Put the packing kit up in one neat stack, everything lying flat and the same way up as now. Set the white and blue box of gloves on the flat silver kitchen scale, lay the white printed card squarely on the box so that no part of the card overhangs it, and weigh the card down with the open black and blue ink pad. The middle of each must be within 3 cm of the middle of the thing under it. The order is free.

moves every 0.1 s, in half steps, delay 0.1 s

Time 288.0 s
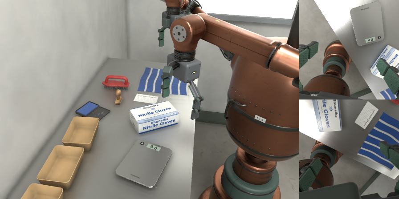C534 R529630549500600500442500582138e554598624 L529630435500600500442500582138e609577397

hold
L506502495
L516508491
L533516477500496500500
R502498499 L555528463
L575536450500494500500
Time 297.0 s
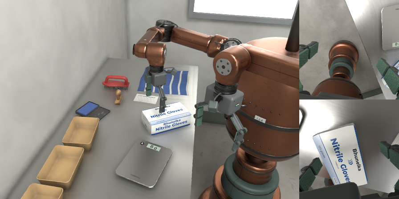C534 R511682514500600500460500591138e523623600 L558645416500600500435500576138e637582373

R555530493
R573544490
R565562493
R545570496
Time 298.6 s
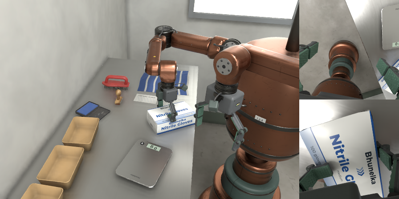C534 R525701512501600498460502591112e523631600 L558645416500600500435500576138e637582373

hold
R500498503
R500482503506500501516
R500454503
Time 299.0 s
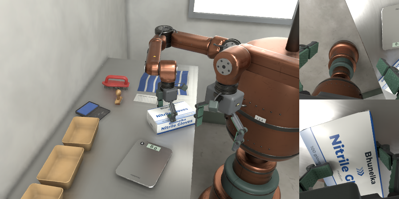C534 R525701512501600497460503591112e523631601 L558645416500600500435500576138e637582373

R503432500
R516424505e499460496
R532434508501498502500
R539456511
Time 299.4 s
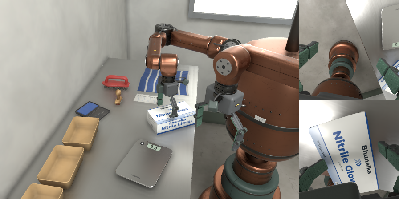C534 R526692512500600499460501591134e523627600 L558645416500600500435500576138e637582373

R536476510
R523490507
R512498503502500499500
hold
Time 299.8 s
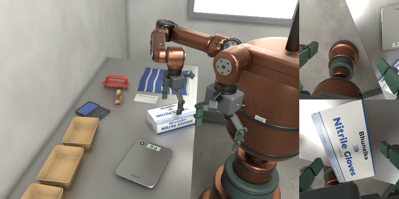C534 R532686514500600499459500591137e524623601 L558645416500600500435500576138e637582373

hold
R500500500
R500502500
R500514500
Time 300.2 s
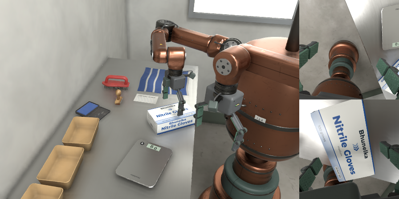C534 R532686514500600500459500591138e523623600 L558645416500600500435500576138e637582373

R502530499
R503550498
R502562496
R502562496
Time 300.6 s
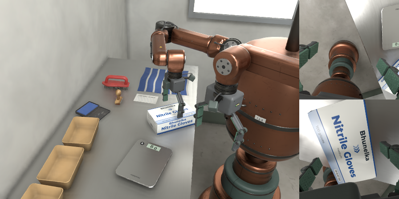C534 R532690514500600500459500591138e523625600 L558645416500600500435500576138e637582373

R502554499
R500542500
R500530500
R500516500
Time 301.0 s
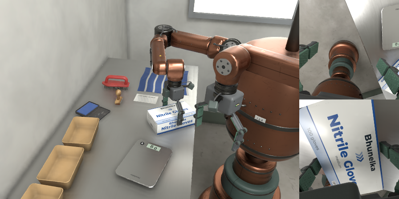C534 R533700514500600500459500591138e523630600 L558645416500600500435500576138e637582373

hold
hold
R500500500500500500479
hold
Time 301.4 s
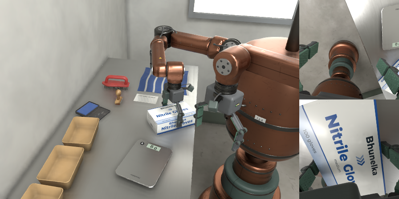C534 R532703514500600500459500591138e523631600 L558645416500600500435500576138e637582373

hold
hold
hold
R503500500
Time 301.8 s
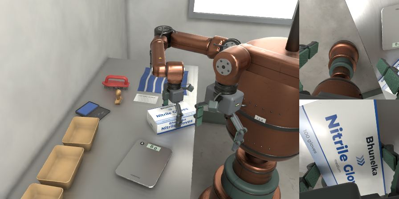C534 R532703514500600500459500591121e523631600 L558645416500600500435500576138e637582373

hold
R503500500500500500496
hold
hold
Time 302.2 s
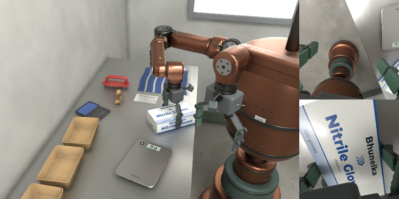C534 R532702514500600500459500591120e523631600 L558645416500600500435500576138e637582373

hold
hold
R500488500
R500470500
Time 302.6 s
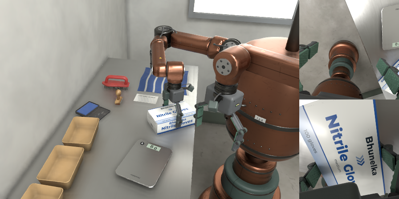C534 R533702514500600500459500591120e523631600 L558645416500600500435500576138e637582373

R499436498
R498410494500502500500
R488394474500510500500
R477398447500518500500
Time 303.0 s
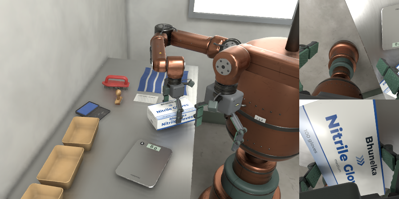C534 R532694513500600500459500591120e523628600 L558645416500600500435500576138e637582373

R463428415500528500500
R453460392501536502500
R448486383501540502500
R448494379500542503500
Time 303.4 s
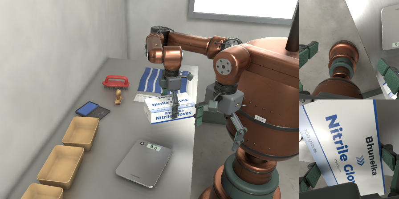C534 R527680501501600500474500596120e515628586 L558645416500600500435500576138e637582373

R446498380498542501500
R446498377497542502500e478504389
R445498379497542502500e484480394
R445498379498542504500e490474394
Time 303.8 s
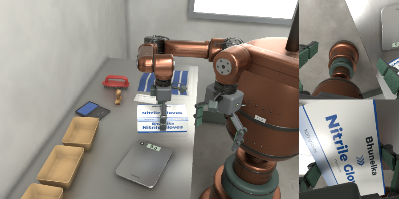C534 R517680480501600501499499600120e509632564 L558645416500600499435500576138e637582373

R445498379500542503500
R446500380498540501500
R449508390497538502500
R456516403497534502500
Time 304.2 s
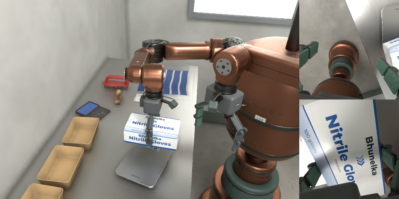C534 R507680458501600502525498597120e508629543 L558645416500600500435500576138e637582373

R468532432498524504500
R479542456498516504500
R489542479
R495530494
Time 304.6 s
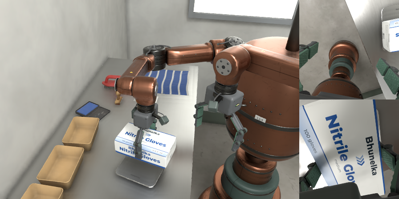C534 R501685444501600501540499591120e510630529 L558645416500600500435500576138e637582373

R497514500
hold
hold
R501498502
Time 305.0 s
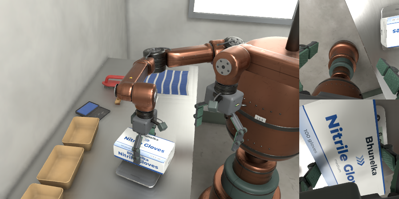C534 R500689443500600500542500591120e510632529 L558645416500600500435500576138e637582373

hold
R501500502
R503508500
R503522500
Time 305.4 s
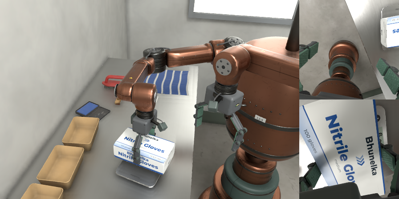C534 R500690443500600500542500591120e510633529 L558645416500600500435500576138e637582373

R503532500
R501534502
R501530502
R501522502
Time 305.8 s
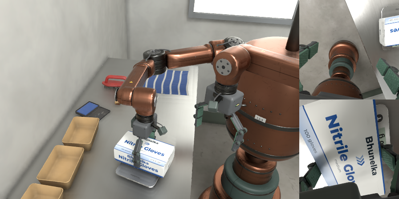C534 R500695443500600500542500591120e510635529 L558645416500600500435500576138e637582373

R503514500
R502506499500500500518
hold
R500502500
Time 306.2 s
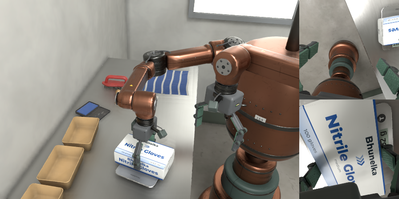C534 R501698443500600500542500591121e510637530 L558645416500600500435500576138e637582373

hold
hold
R501500502
hold
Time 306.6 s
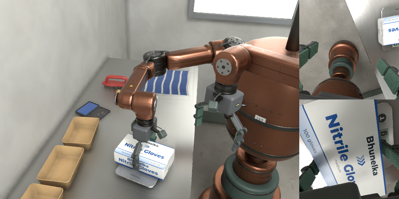C534 R501698443500600500542500591138e510637530 L558645416500600500435500576138e637582373

hold
R500486500
R501466502
R500432503
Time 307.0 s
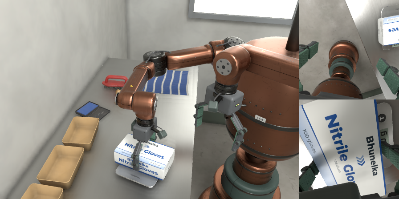C534 R501698443500600500542500591138e510637530 L558645416500600500435500576138e637582373

R501408512500500500460
R500398540500498500460
R500412576500496500460
R500444608500494500460
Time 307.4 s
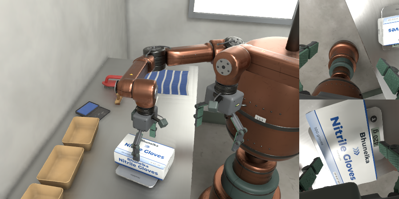C534 R501684446500600500541500591132e509630531 L558645416500600500435500576138e637582373

R500474628502494499500
R500496638502494499500
R500504638500494497500
R501506640500492497500
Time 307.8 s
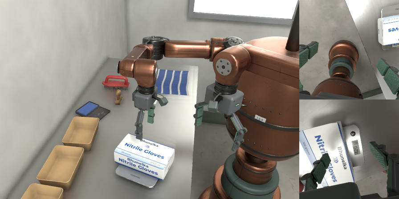C534 R500677466499600500538501592097e508626552 L558645416500600500435500576138e637582373

R501506640502492499500
R500506641502494499500
R500506638502494499500
R500506638503494498500
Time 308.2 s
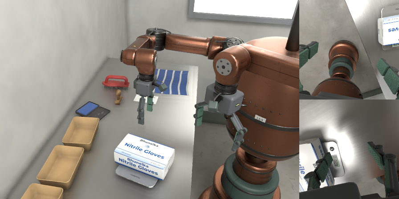C534 R501678491499600499534501594092e512624577 L558645416500600500435500576138e637582373

R500504638503492498500
R500504638502492499500
R500504638
R501504640502494499500
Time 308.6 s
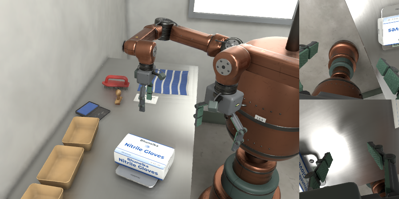C534 R500679515500600499530501595092e523618599 L558645416500600500435500576138e637582373

R500504638502494499500
R500504638502492499500
R501506636500494500500
R501518630500494500500
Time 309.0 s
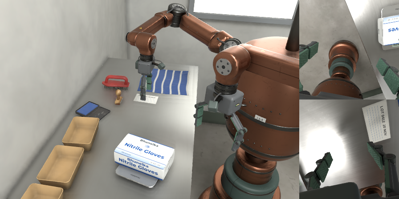C534 R500680540500600500526500597092e541604616 L558645416500600500435500576138e637582373

R501536620500494500500
R501562593
R499582564503496500500
R500586533
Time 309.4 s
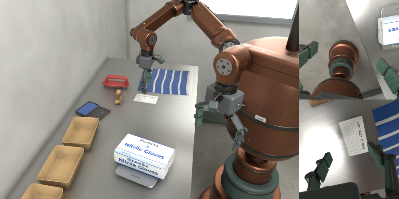C534 R500686561500600499522501597092e556590621 L558645416500600500435500576138e637582373

R501576514
R502556503
R501536502
R502518499
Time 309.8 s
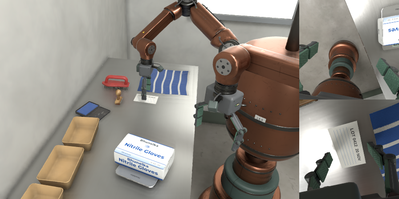C534 R500700565500600500521500598092e553593621 L558645416500600500435500576138e637582373

hold
hold
R500498500
hold
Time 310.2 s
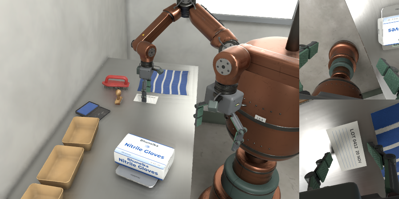C534 R501702565500600500521500598092e552594621 L558645416500600500435500576138e637582373

hold
R500502500
R499506498
R500508497
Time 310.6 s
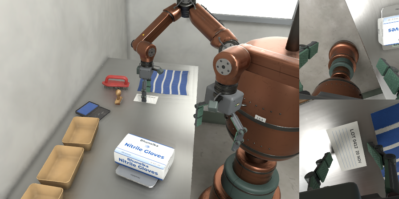C534 R500702565500600500521500598092e552594621 L558645416500600500435500576138e637582373

R500510497
R499508498
R500510500
R500508500
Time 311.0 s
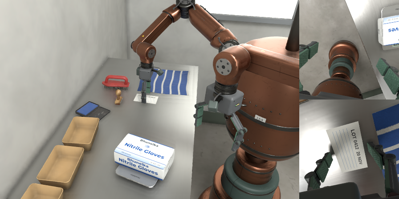C534 R500704565500600500521500598092e551595621 L558645416500600500435500576138e637582373

R502510499
R502510499
R502510499
R500510500
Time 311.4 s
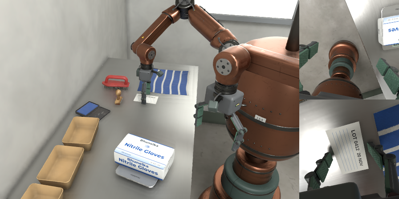C534 R500706565500600500521500598092e551596621 L558645416500600500435500576138e637582373

R501500502
hold
hold
hold
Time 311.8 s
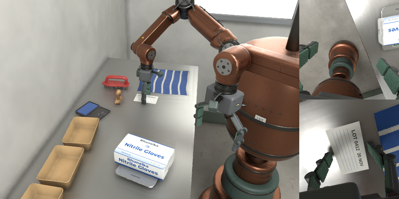C534 R500706565500600500521500598092e551596621 L558645416500600500435500576138e637582373

hold
hold
R500500500500500500481
hold
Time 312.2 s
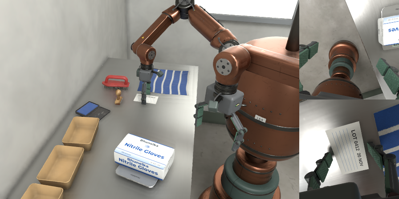C534 R500706565500600500521500598092e551596621 L558645416500600500435500576138e637582373

hold
hold
hold
R501506502
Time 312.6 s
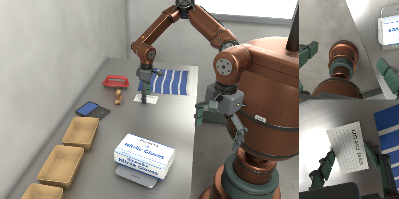C534 R500705565500600500521500598076e551596621 L558645416500600500435500576138e637582373

hold
hold
R501492502
R501474502
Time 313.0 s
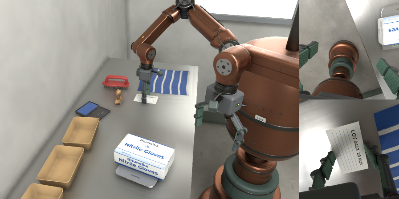C534 R500705565500600500521500598076e551596621 L558645416500600500435500576138e637582373

R500436500
R500402497
R501380484
R502378466500502500500
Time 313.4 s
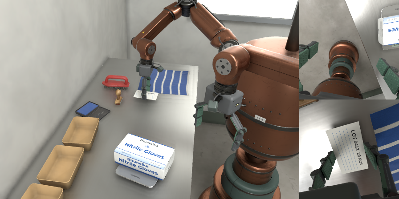C534 R500696565500600500521500598075e554592621 L558645416500600500435500576138e637582373

R501398432499504498500
R500424402499506498500
R501458376502506499500
R501482366502506499500
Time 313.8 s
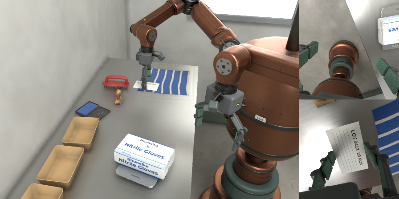C534 R500677555500600500523501597075e554591621 L558645416500600500435500576138e637582373

R500496362500506500500
R500498362500508500500e384604415
R503498359500508500500e393590400
R503500359500508500500
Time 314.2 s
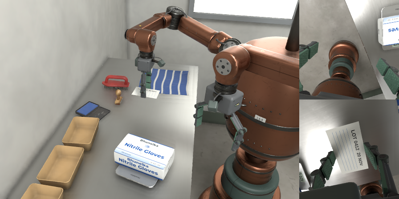C534 R500675531500600500527500596075e533612611 L558645416500600499435500576138e637582373

R503500359498506501500
R501500360498506501500
R501500360498506501500
R501500360498506501500
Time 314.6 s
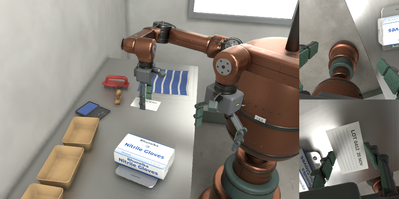C534 R500675506501600500532500595075e517624590 L558645416500600500435500576138e637582373

R503500359498508501500
R504500361498508501500e470494369
R503500362498508501500e479484367
R501498363500506503500
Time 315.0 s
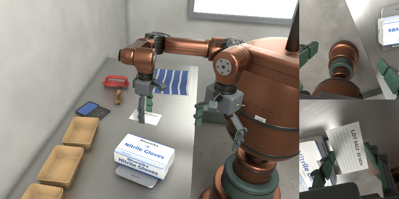C534 R500675482501600500536499593075e509628566 L558645416500600500435500576138e637582373

R501500366498506501500
R502500370498506501500
R501506386498506501500
R502510408
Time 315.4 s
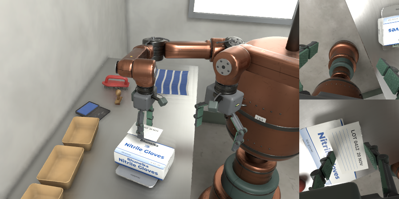C534 R501675458501600501540499592075e508626542 L558645416500600500435500576138e637582373

R500520437497502502500
R498524464497502502500
R496522485
R499510496
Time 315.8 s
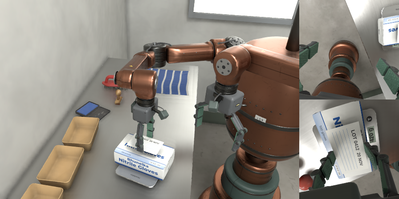C534 R501678444500600501541499591075e510627529 L558645416500600500435500576138e637582373

hold
hold
hold
R500508500
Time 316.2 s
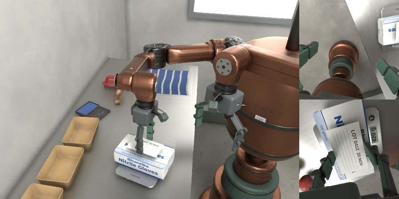C534 R501679444500600500542500591075e510627529 L558645416500600500435500576138e637582373

R500516500
R500522500
R500520500
R500516500
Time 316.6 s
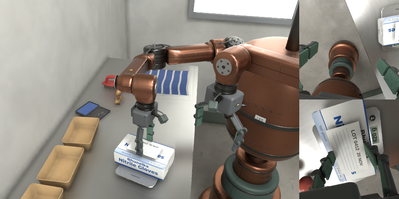C534 R501682444500600500542500591075e510628529 L558645416500600500435500576138e637582373

R500512500
R501508502
R501504502500500500516
hold
